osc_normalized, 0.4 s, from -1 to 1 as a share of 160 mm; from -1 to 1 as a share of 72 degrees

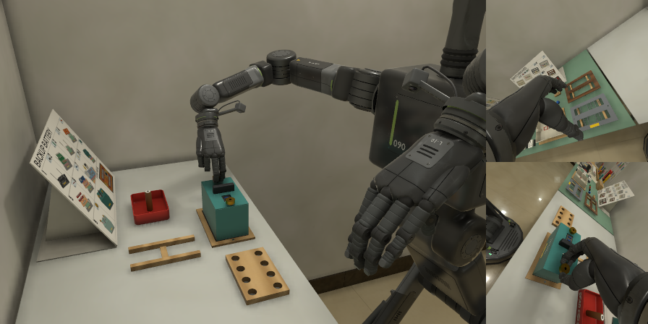R 398 -372 123, -1 -1 -100, 24 97 -1, 16, tips 14 29 124, 24 60 125, 6 62 126, -10 40 58, -21 41 52. L 418 282 340, 0 0 -100, -100 0 0, 96, tips 15 12 123, 21 -106 124, 4 -106 125, -13 -107 122, -28 -104 102. Base. Camera 751 561 627, -38 -82 -42, -91 42 0

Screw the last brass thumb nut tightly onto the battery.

[-0.006, -0.003, -0.005, 0.000, 0.002, -0.501, 0.97, 0.000, 0.000, 0.000, -0.002, -0.007, -0.003, 0.000, -0.007, -0.002, -0.006, 0.005, -0.007, -0.003, 0.008, -0.011, 0.000, 0.000, 0.000, 0.000, 0.000, 0.000, -1.00, 0.000, 0.000, 0.000, 0.000, 0.000, 0.000, 0.000, 0.000, 0.000, 0.000, 0.000, 0.000, 0.000, 0.000, 0.000, 0.000, 0.000, 0.000]
